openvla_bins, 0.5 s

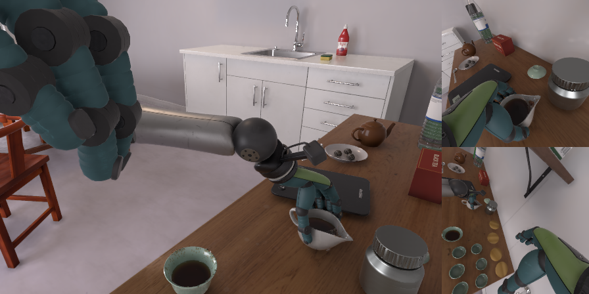R -106 -5 124, 0 91 42, 99 -5 10, 96, tips 15 -12 123, 21 106 124, 4 106 125, -13 107 122, -28 104 102. L 188 151 546, 21 97 13, -80 25 -54, 67, tips 16 -7 125, 21 -88 125, 3 -90 125, -13 -84 122, -28 -84 109. Camera 408, 0 -91 -42

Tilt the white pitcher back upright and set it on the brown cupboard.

128 128 128 128 128 128 255 128 128 128 128 128 128 128 128 128 128 128 128 128 128 128 128 129 128 128 128 128 209 128 142 128 128 118 128 128 120 128 128 120 128 128 122 127
